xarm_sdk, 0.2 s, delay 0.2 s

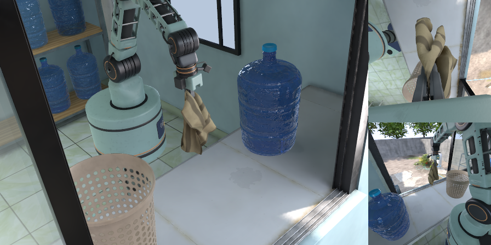R 357 -422 496, 1 2 -100, 74 -67 0, 2. Camera 489 -1604 1190, -11 84 -53, 99 7 -10
arm.set_servo_cartesian([356.8, -421.7, 495.7, -179.8, -1.3, 47.9])
arm.set_gripper_position(23)

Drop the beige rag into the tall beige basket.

arm.set_servo_cartesian([283.8, -484.0, 562.2, -180.1, -1.0, 47.8])
arm.set_gripper_position(0)
